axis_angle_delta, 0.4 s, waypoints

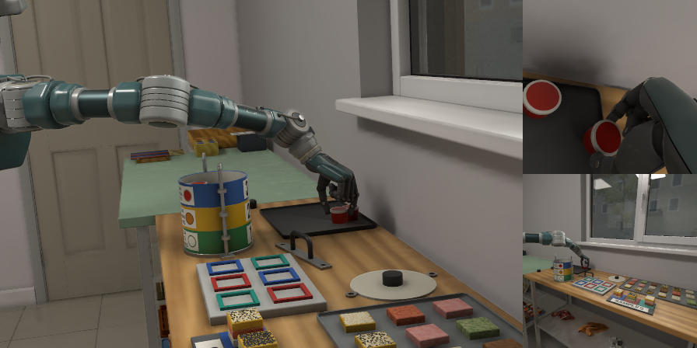R 534 -658 891, 1 0 -100, 38 -92 0, 23, tips 15 20 124, 15 72 125, 7 43 68, -10 41 61, -21 40 55. Base. Camera -713 -1540 1272, 73 66 -18, 66 -75 -7

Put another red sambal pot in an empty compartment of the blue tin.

position: -2.2 1.2 8.8; rotation: -0.04 -0.02 -1.00 1.0; gripper: 0.9; thumb: 0.0 0.5 -0.1; index: 0.0 -0.4 -0.1; middle: 0.0 0.0 0.0; ring: 0.0 0.0 0.0; little: 0.0 -0.1 0.0
base: 0.0 0.0 0.0
